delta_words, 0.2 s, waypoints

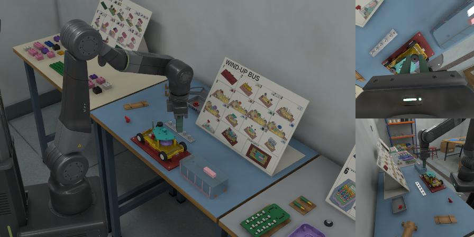R 9 1050 1471, 0 100 0, 11 0 -99, 21. Base. Camera 1980, 0 57 82, 100 0 0

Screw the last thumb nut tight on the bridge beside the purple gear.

R left 13 down 4 away 8 tipaway 1 ccw 9 close 20
